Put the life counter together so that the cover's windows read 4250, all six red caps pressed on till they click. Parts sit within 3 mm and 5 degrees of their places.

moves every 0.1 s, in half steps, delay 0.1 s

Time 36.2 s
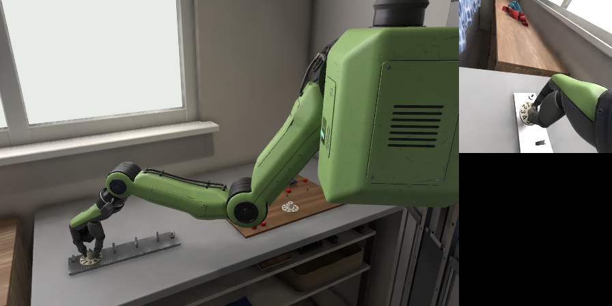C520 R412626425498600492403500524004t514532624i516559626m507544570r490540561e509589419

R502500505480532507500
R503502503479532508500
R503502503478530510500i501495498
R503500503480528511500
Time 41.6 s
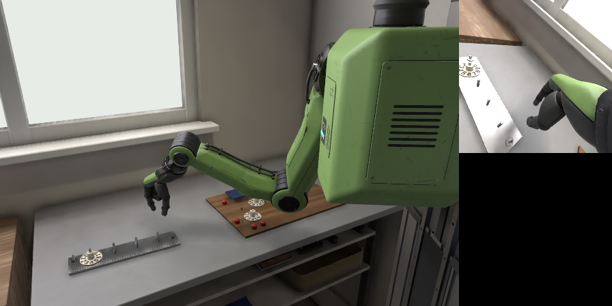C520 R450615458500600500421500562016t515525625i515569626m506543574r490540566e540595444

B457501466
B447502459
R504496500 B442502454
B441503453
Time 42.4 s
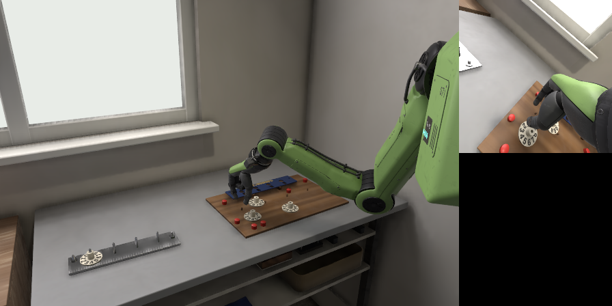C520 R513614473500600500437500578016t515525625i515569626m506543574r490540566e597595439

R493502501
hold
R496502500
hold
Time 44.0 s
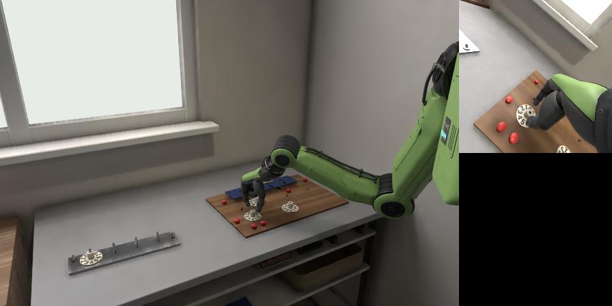C520 R516623473501600500435500576016t515525625i515569626m506543574r490540566e601596436

R498512499
hold
hold
hold
hold
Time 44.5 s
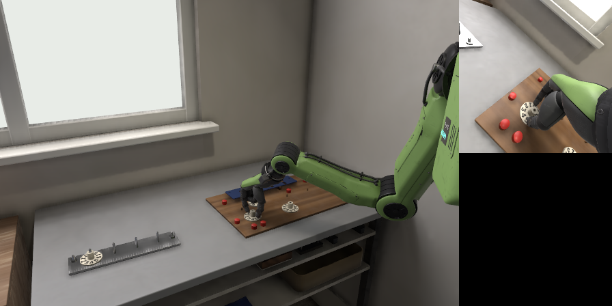C520 R515626473500600500434500575016t515525625i515569626m506543574r490540566e601596436

Rt500506500i500495500
hold
Rt500506500i500495500
Rt500506500i500494500
Rt500505500i500494500
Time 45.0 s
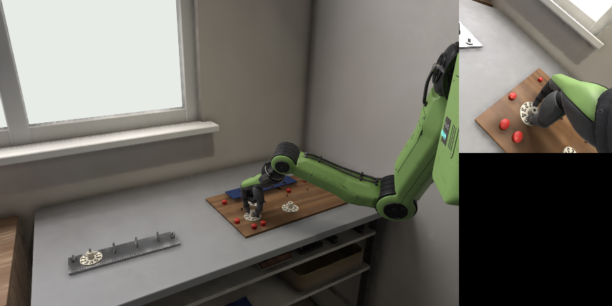C520 R515626473500600500434500575006t515532625i516563626m506543574r490540566e601596436

Rt500505500i500494500
Rt500503499i500497499
Rt501507498i501493498m500500498r500500498
R500486500m500500497r500500497
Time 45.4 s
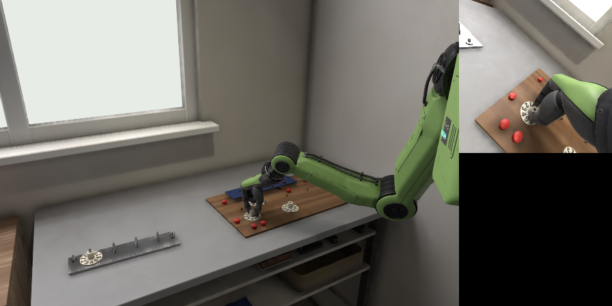C520 R515626473500600500434500575003t515534625i515560626m506544574r490540565e601596436

R500456500500504500500t501508498i501492498
R483440499500502500500m500500497r500500497
R453446498500494500500i501493498m500500497r500500497
R438468498500488500500
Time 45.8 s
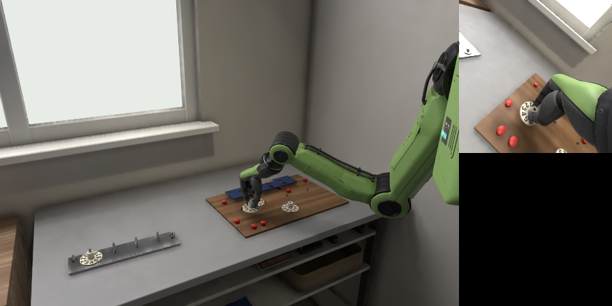C520 R513617473500600500434500575003t515534625i516560626m506544571r490540562e598595437

R442490497500488500500m500500497r500501498
R464500498500490500500
R486500498
hold
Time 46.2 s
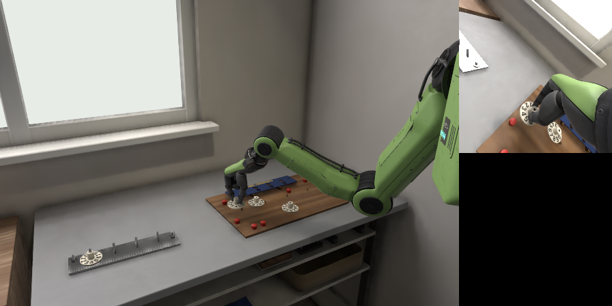C520 R503615472501600500429500570003t515534625i516560626m506544568r490541560e587593436

R500500500
hold
B503500504
R500500500 B513500516
B526501533
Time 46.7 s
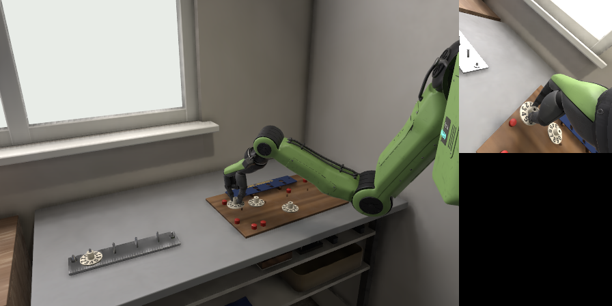C520 R502614472500600500428500570003t515534625i516560626m506544567r490541560e584593436

R491504501 B539502551
B549503563
R494502498 B555504569
B557504571
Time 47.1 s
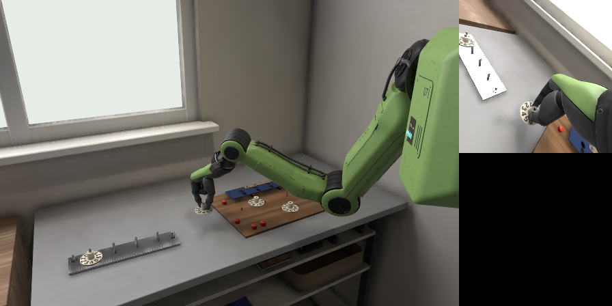C520 R474615462500600500420500560003t515534625i516560626m506544567r490541560e562593436

B554504568
B548503560
B539502548
R504496500 B527501532
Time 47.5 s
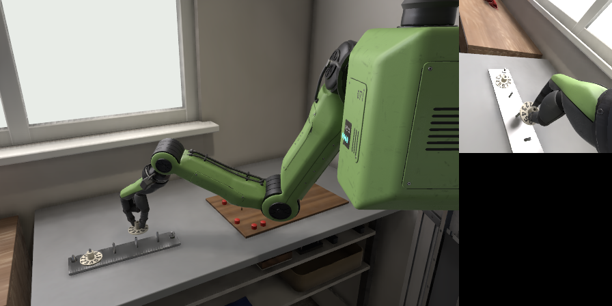C520 R431615436501600500409501541003t515534625i516560626m506544567r490541560e520593429

B513501516
R506496502
hold
hold
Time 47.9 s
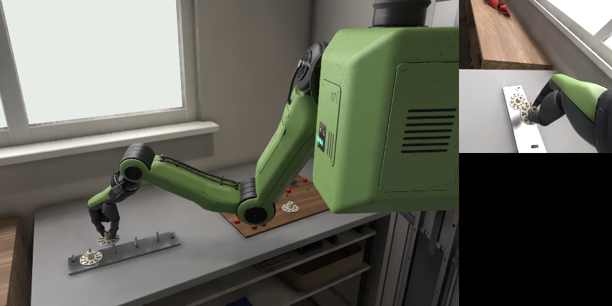C520 R423615430500600500407500537003t515534625i516560626m506544567r490541560e514593428

hold
hold
hold
hold
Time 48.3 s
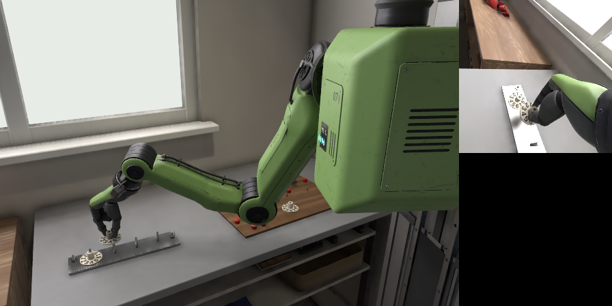C520 R423615430500600500407500538003t515534625i516560626m506544567r490541560e515593428

B500500500
hold
hold
hold
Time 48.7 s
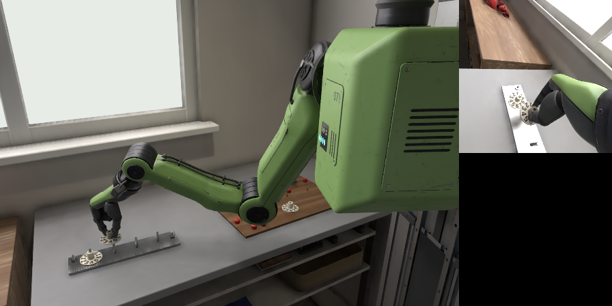C520 R423615430500600500407500538003t515534625i516560626m506544567r490541560e515593428

hold
R504502502
R506502502
R506504502500502500500
R504508502
R502514501500500500500t499507498m500500499r500501499
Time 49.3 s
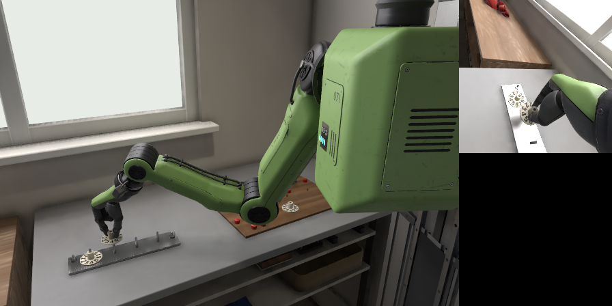C520 R424615431500600500408500538003t515534625i516560626m506544567r490541560e516594428

R500518500
R500520500500498500500
R500520500
R500514500
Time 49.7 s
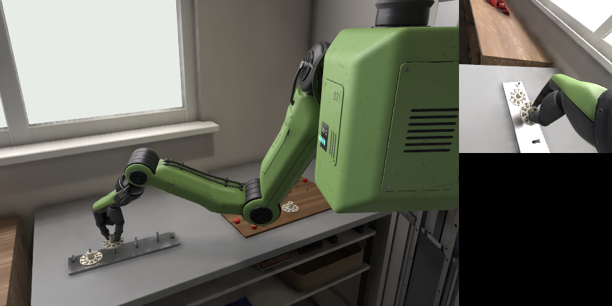C520 R424619431500600500407500537003t514534625i516560626m506544567r490542559e517594428

R500506500
hold
hold
R501508498500498500500
